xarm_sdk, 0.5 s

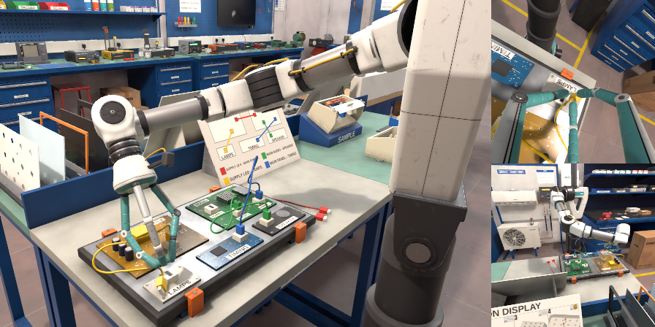R 420 106 947, -55 26 -79, 33 94 8, 16, tips 0 -15 199, 12 7 199, -13 7 199. Base. Camera 36 580 1377, 39 -84 -37, -90 -43 2
arm.set_servo_cartesian([420.0, 106.0, 946.6, 174.2, -37.1, 164.1])
arm.set_gripper_position(79)
arm.move_thumb(0.0, -15.0, 199.2)
arm.move_index(12.2, 7.0, 199.3)
arm.move_middle(-12.6, 7.3, 199.1)
base.move(0.0, 0.0, 0.0)

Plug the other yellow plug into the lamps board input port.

arm.set_servo_cartesian([425.2, 115.6, 938.3, 180.5, -50.1, 142.9])
arm.set_gripper_position(93)
arm.move_thumb(0.0, -15.3, 199.3)
arm.move_index(13.0, 7.6, 199.3)
arm.move_middle(-14.3, 8.4, 199.3)
